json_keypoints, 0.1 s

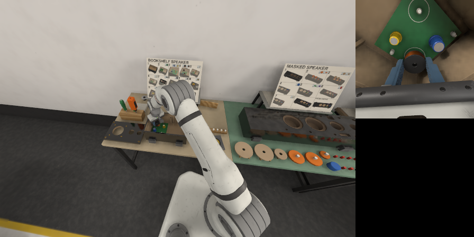R 451 519 64, 6 9 -99, -85 53 0, 42. Base. Head 21 51. Camera -5 177 806, 58 22 -78, 35 -94 0
{"arm": {"points": [444.1, 507.6, 183.5, 477.6, 502.4, 64.3, 424.7, 535.3, 64.3]}, "base": [0.0, 0.0, 0.000], "head": [0.358, 0.898]}

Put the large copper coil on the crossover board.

{"arm": {"points": [444.2, 507.7, 174.2, 473.5, 505.2, 55.0, 429.0, 532.8, 55.0]}}
